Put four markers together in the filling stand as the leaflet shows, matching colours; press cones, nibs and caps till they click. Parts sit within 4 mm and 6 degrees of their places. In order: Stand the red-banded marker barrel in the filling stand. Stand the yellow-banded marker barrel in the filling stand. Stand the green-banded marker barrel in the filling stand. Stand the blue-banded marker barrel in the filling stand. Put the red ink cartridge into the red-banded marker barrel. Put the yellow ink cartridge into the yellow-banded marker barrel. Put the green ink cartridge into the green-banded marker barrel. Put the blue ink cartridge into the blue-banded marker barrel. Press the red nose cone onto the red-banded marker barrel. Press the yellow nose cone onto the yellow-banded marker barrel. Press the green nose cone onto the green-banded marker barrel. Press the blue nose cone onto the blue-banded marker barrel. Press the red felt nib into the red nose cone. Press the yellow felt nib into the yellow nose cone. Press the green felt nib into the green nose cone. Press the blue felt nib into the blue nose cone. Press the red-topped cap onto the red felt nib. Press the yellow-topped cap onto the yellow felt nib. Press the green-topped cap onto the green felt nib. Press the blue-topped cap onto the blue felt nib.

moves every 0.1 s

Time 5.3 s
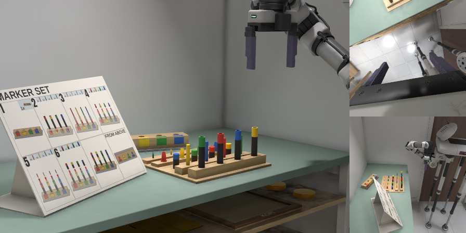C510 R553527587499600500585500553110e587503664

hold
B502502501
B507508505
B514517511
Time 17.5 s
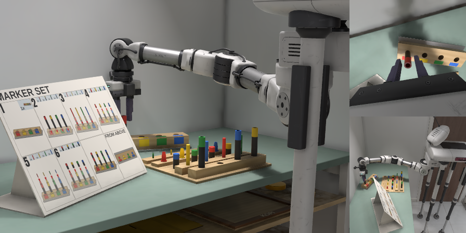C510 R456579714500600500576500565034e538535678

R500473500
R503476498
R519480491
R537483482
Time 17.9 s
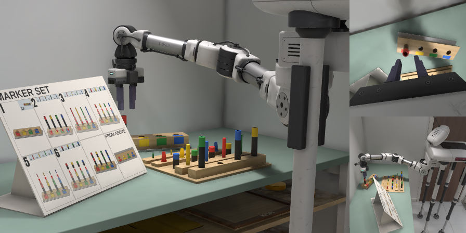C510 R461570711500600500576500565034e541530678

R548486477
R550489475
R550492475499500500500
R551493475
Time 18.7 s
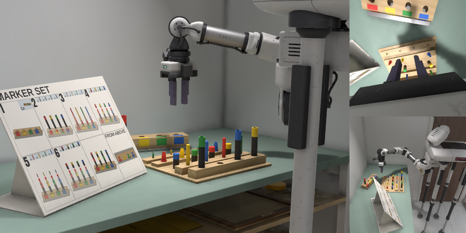C510 R500564691500600500576500565034e589526683

R551497474e554484482
R551498474e552493481
R551500475
R551501475
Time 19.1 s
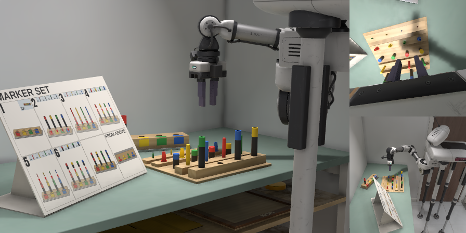C510 R524563679499600501576500565034e611522674

R551502474
R551503474e549509471
R550505475e550497460
R548507476e549497456
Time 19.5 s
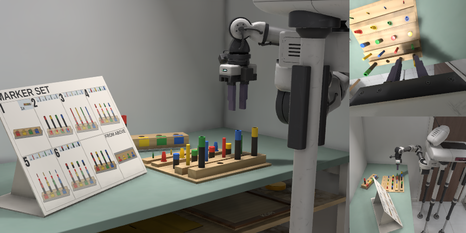C510 R543565670500600500576500565034e632524661

R539510479
R528514485
R515516493
R505515498
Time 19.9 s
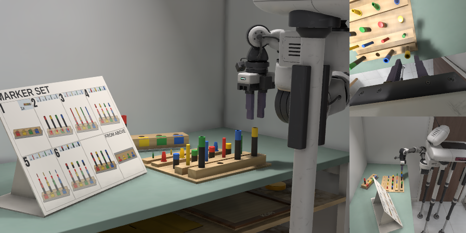C510 R556571663500600500576500565034e644529650

R500510500
R499506500
hold
R500501500
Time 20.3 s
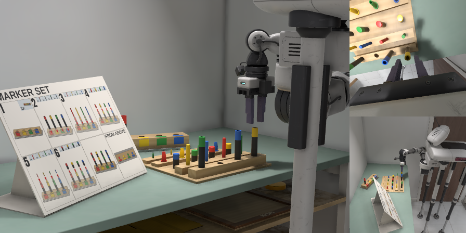C510 R556573663500600500576500565034e644530651

hold
hold
R500511499
R500521499
R500522500
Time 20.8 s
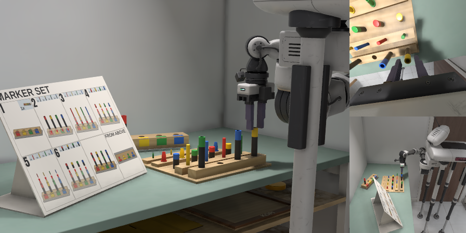C510 R556579663500600500576500565034e644533651

R500517500
R500511500e501502499
R500506500500500500466
R500503500
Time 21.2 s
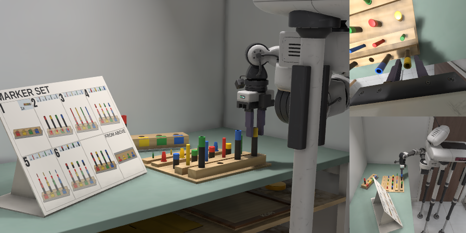C510 R556583663500600500576500565034e645534651

hold
R500501500
hold
hold
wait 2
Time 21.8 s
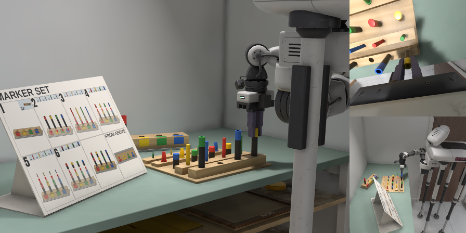C510 R556583663500600500576500565017e645535651

R500490500
R500477500
R500463500
R498455502
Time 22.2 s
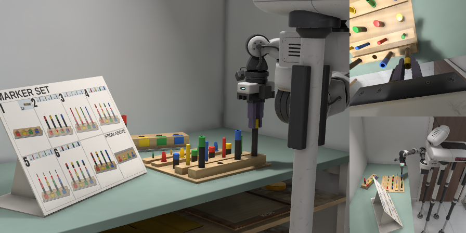C510 R556574663500600500576500565017e644531651

R487454509e483473510
R473458518e471469520
R463467524e463472526
R459476526e460478527
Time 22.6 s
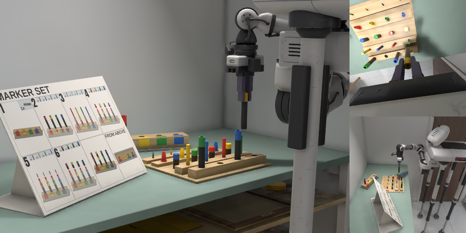C510 R546557670500600499576500565017e633519658

R457484528e458483526
R456490529e457486524
R455495530e456491523
R454498530e455494522
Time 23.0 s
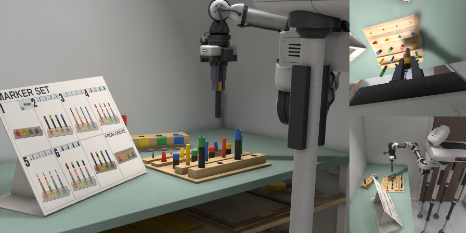C510 R530552680500600499576500565017e615513668

R454502530e455497520
R454504530e454499517
R455506530
R455508530
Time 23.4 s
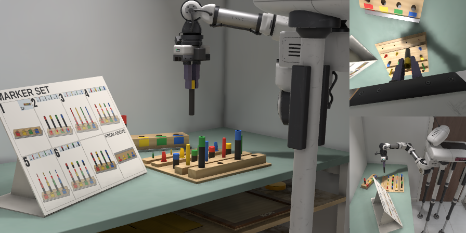C510 R508552694500600499576500565017e595512676

R455511530
R455513529500500500500
R455514529
R456516529
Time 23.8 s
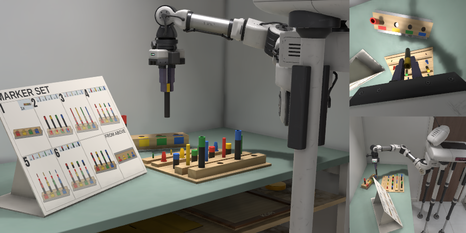C510 R491556705500600499576500565017e573516680

R458520529
R460522527
R470524520
R481523513
